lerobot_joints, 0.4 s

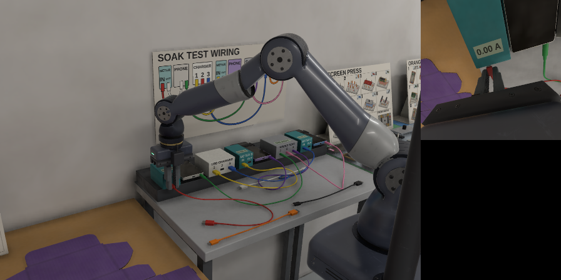R joints -35 55 59 0 66 35, 536 330 68, 0 0 -100, -1 -100 0, 11. Torso joints 524. Base. Camera -379 798 591, 78 -51 -35, -54 -84 1
{"j1.pos": -34.6, "j2.pos": 54.8, "j3.pos": 58.6, "j4.pos": 0.0, "j5.pos": 66.3, "j6.pos": 35.4, "grip.pos": 10, "t1.pos": 523.6, "forward.pos": 0.0, "left.pos": 0.0, "turn_left.pos": 0.0}

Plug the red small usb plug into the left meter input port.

{"j1.pos": -34.2, "j2.pos": 55.9, "j3.pos": 56.6, "j4.pos": 0.0, "j5.pos": 67.2, "j6.pos": 34.9, "grip.pos": 0, "t1.pos": 523.6, "forward.pos": 0.2, "left.pos": 0.0, "turn_left.pos": 0.0}
